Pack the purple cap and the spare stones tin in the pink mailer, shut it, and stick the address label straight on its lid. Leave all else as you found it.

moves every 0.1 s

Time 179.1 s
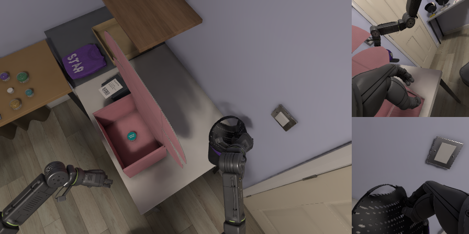C566 R563726323495588547587481546000t516528604i518542605m504536603r491536600l476586587e548722222 L425741279508600500400508500035t513484604i520437605m506437605r492466556l482467550e351708225

B500505494
B500505494
B499505494
B499504495
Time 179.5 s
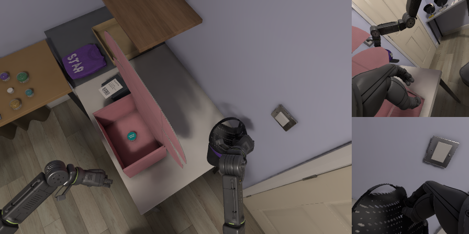C566 R564726322495588547587481545000t515528604i518542605m504536603r490536600l476586587e547722220 L425741280508600500400508502035t513484604i520437605m506437605r492466556l482467550e351708227

B499504495
B500504495
B499504495
B499504496
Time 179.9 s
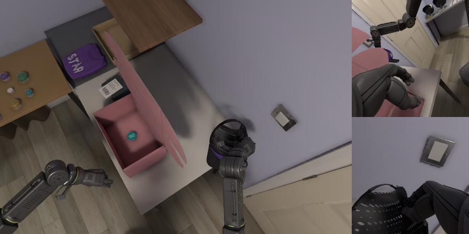C566 R565726319496588547588481543000t515528604i518542605m504536603r490536600l476586587e546722218 L425741279508600500400508503035t513484604i520437605m506437605r492466556l482467550e350708228

B499503496
B500503497
B500502497
B500502497
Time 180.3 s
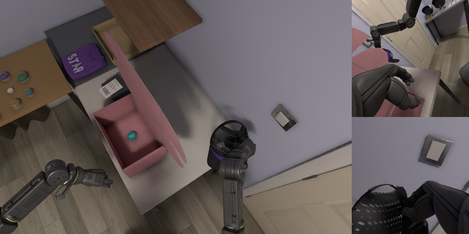C566 R565726318497588547589481542000t515528604i518542605m504536604r491536600l476586587e545722217 L425741280508600499400508504035t513484604i520437605m506437605r492466556l482467550e349708229

hold
B500502498
hold
hold
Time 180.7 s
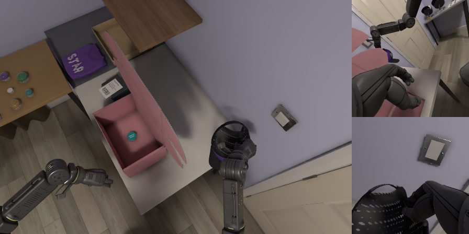C566 R566726317497588547589481542000t515528604i518542605m504536604r491536600l476586587e545722216 L426741280508600499400508505035t513484604i520437605m506437605r492466556l482467550e349708230

hold
B499506493
B497517480
B496530463
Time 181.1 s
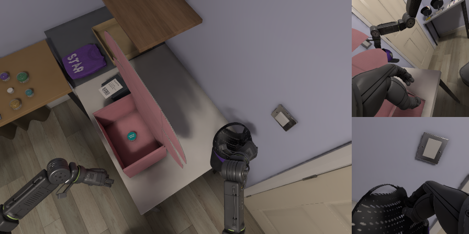C566 R568726314498588547590481540000t515528604i518542606m504536604r491536600l476586587e543722214 L427741280507600499401507508035t513484604i520437605m506437605r492466556l482467550e348708232

B495542449
B495551439
B495557432
B495558430
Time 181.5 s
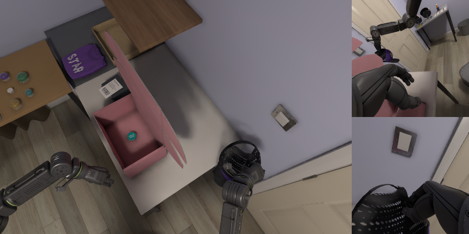C566 R571725295505588547595481526000t515528604i518542606m504537604r491536600l476586587e532722197 L426740281507600498403508522035t513484604i520437605m506437605r492466556l482467550e342708247

B495556432
B495550439
B496541449
B497530464
